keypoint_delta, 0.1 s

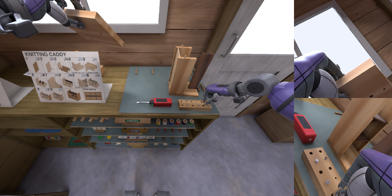R 326 419 339, 0 100 0, -49 0 87, 0, tips 15 37 125, 16 55 127, 6 44 67, -10 42 59. L -198 68 373, 21 64 74, -18 76 -62, 12, tips 11 -33 124, 22 -59 124, 5 -61 125, -11 -43 56. Base. Head 1 49. Camera 501, 0 75 66, 100 0 0

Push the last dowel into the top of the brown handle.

R499484505502500496498500504t501507498i501493498m500500500r500500500 L500500499502490509498508494t505464483i498516493m500519489r500500500 B500500500
